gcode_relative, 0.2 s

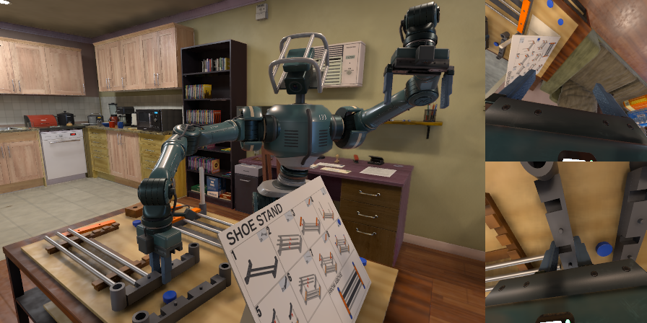R 547 -506 36, 0 0 -100, 69 72 0, 29. L 557 99 445, 29 -18 -94, 35 93 -7, 110. Base. Camera 1162 -388 436, -97 13 -20, 13 99 0

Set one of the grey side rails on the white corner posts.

T1 G91 G1 X-1.2 Y10.5 Z19.4 A0.0 B0.0 C0.0 S0.5
